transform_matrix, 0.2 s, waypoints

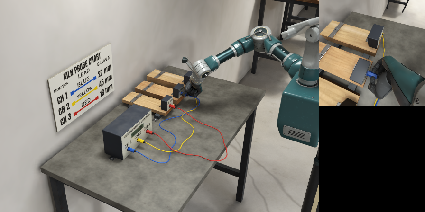R 653 -135 894, 44 40 -80, 4 -90 -43, 0, tips 15 36 104, 18 58 108, 7 45 63, -10 43 56, -22 42 51. Base. Camera -171 1414 1957, 45 -71 -54, -85 -53 -1
matrix: 0.895 0.043 0.443 0.653 -0.155 -0.902 0.402 -0.135 0.418 -0.428 -0.801 0.894; gripper: 0.000; thumb: 0.015 0.036 0.104; index: 0.018 0.058 0.108; middle: 0.007 0.045 0.063; ring: -0.010 0.043 0.056; little: -0.022 0.042 0.051
base: 0.000 0.000 0.000

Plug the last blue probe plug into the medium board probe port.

matrix: 0.894 0.045 0.445 0.649 -0.153 -0.905 0.398 -0.135 0.421 -0.424 -0.802 0.894; thumb: 0.021 0.056 0.092; index: 0.024 0.033 0.091; little: -0.021 0.041 0.052
base: 0.000 0.000 0.001
